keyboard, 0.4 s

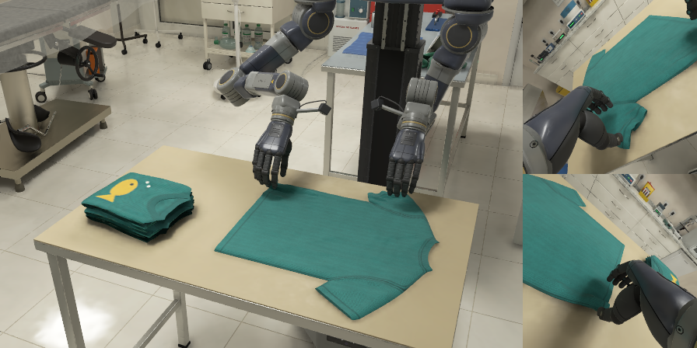R 34 681 1266, -3 100 -5, -40 -6 -91, 55, tips 15 12 124, 21 82 125, 4 82 125, -13 83 122, -28 84 109. L 323 680 1219, -3 100 -5, 40 6 91, 55, tips 15 -12 125, 21 -82 126, 4 -82 126, -12 -82 122, -28 -84 109. Base. Camera 729, -1 47 88, 100 1 0

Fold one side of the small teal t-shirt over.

R> d2 f13 w8 k1 x6 thumb 1 6 0 index 0 -3 0 middle 0 -1 0 ring 0 -2 0 little 0 -1 0 L> d1 f15 w1 x2 index 0 1 0 middle 0 1 0 ring 0 1 0
